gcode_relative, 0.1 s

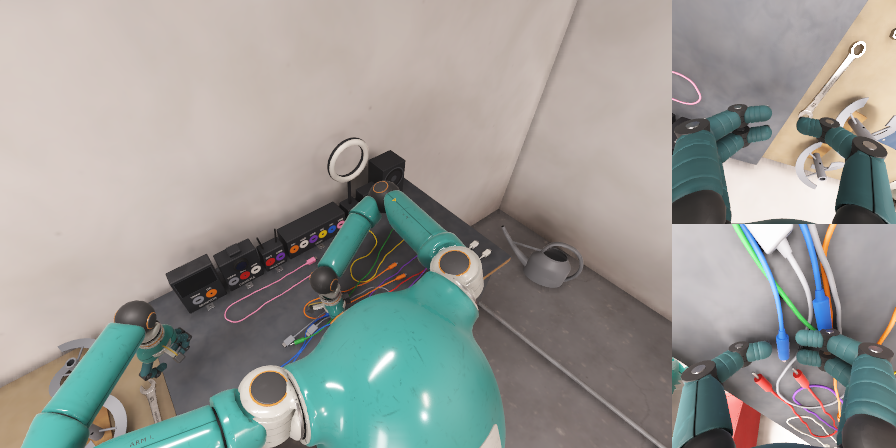R 280 -53 7, -7 -16 -99, 92 -39 0, 23, tips 0 -21 130, 12 19 130, -12 20 131. L 378 396 147, 11 6 -99, -42 91 1, 24, tips 0 21 130, 12 -20 131, -12 -20 131. Base. Camera -185 217 994, 60 -35 -72, -56 -83 -6

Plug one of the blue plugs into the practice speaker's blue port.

T1 G91 G1 X-2.5 Y1.3 Z0.4 A0.0 B0.0 C0.0 S23.8
T2 G91 G1 X0.0 Y0.0 Z0.0 A0.0 B0.0 C0.0 S24.6
